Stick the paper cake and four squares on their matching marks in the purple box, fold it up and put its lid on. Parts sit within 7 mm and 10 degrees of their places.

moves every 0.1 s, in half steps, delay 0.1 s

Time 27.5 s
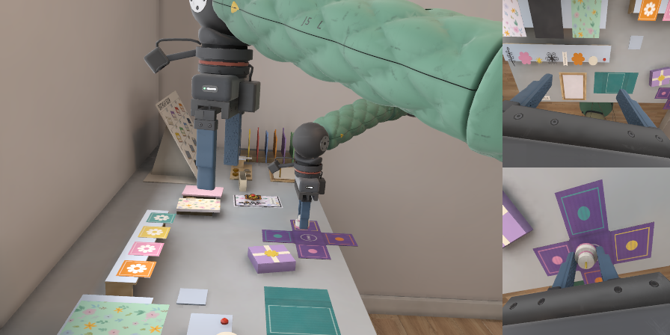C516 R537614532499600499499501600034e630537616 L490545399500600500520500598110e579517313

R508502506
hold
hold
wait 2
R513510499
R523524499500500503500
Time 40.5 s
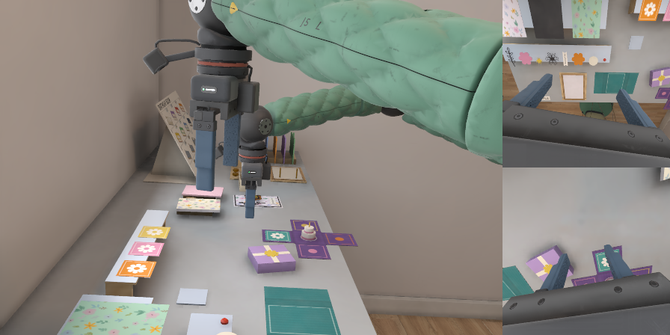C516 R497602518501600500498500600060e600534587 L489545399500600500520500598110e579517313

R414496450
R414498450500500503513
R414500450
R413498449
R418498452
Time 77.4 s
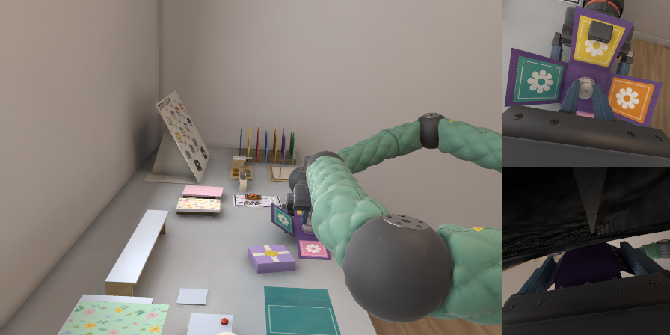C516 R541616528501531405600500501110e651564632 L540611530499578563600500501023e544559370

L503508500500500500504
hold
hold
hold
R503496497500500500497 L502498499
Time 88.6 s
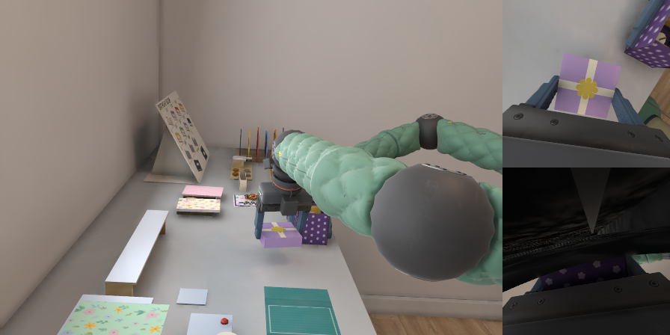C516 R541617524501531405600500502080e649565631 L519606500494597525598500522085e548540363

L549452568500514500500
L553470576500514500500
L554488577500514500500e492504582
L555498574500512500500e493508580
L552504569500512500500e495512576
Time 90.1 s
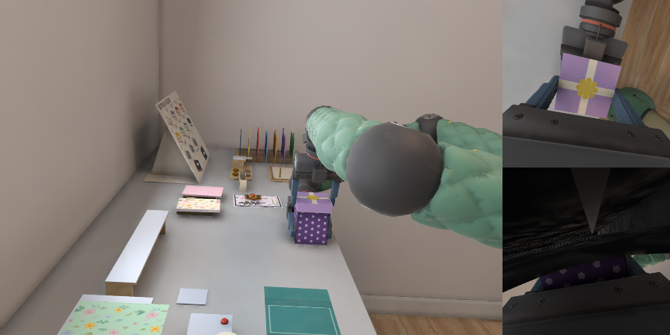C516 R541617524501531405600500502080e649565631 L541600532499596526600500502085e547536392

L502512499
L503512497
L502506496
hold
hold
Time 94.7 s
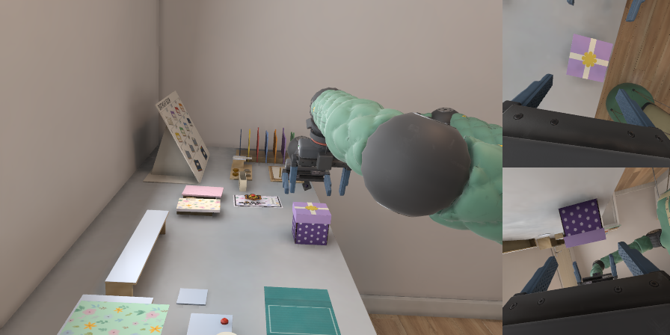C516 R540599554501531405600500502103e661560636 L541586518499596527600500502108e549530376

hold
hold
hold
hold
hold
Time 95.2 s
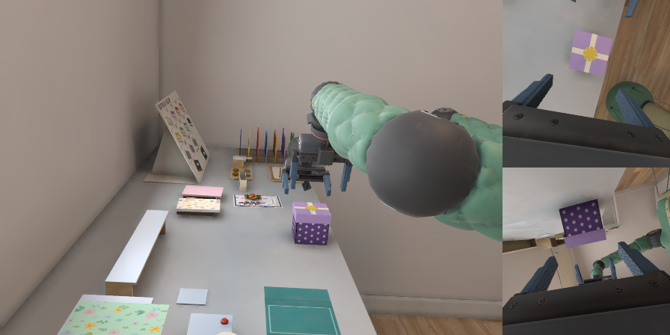C516 R540599554502531405600500502103e661560636 L541584517499597526600500502108e549530376

hold
hold
hold
hold
hold
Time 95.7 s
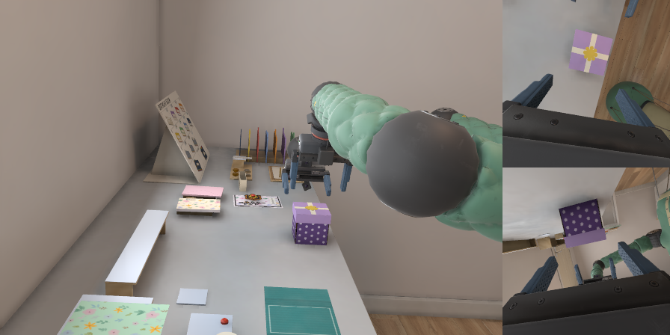C516 R540599554502531405600500502103e661560636 L541584517499597526600500502108e549530376

hold
hold
hold
hold
hold
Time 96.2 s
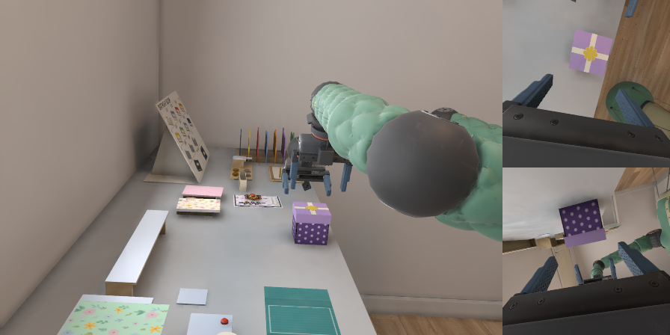C516 R540599554502531405600500502103e661560636 L541584517499597526600500502108e549530376

done
